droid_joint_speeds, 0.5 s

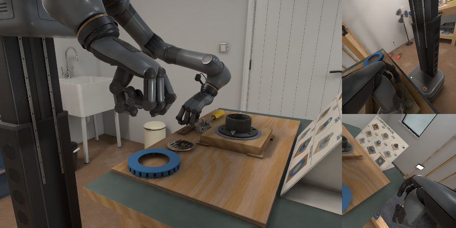R joints 80 86 -98 123 -131 41 -112, 482 -204 204, 1 0 -100, 99 16 1, 9, tips 17 29 107, 25 64 109, 6 44 75, -13 40 67. L joints 12 48 -29 95 85 -90 -79, 386 261 38, -23 9 -97, 31 95 1, 8, tips 18 -29 107, 25 -64 109, 6 -44 75, -13 -40 67. Torso joints 858. Base. Camera 690 -535 319, -41 87 -27, 91 42 0

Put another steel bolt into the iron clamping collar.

[0.00, -0.01, 0.00, -0.01, 0.00, 0.00, 0.00, 0.91, 0.000, 0.000, 0.000, 0.000, 0.000, 0.000, 0.000, 0.000, 0.000, 0.000, 0.000, 0.000, 0.01, -0.05, -0.05, -0.11, -0.04, 0.05, -0.07, 0.91, 0.000, 0.000, 0.000, 0.000, 0.000, 0.000, 0.000, 0.000, 0.000, 0.000, 0.000, 0.000, 0.000, 0.000, 0.000, 0.000]
